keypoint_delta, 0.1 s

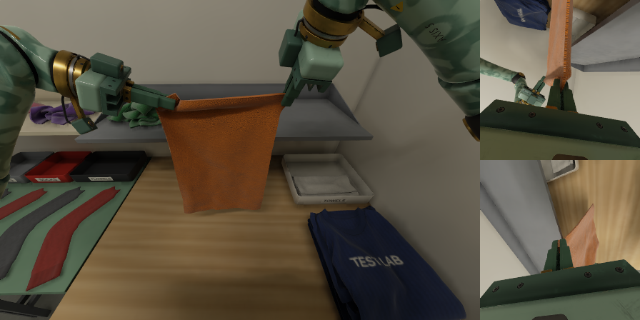R 97 114 332, -11 88 47, -2 47 -88, 3. L -144 119 323, 88 39 27, -25 -10 96, 3. Base. Head 0 40. Camera 610, 0 64 76, 100 0 0

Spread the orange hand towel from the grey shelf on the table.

R501501500500501496500497503 L499499500501501495499501504 B500500500
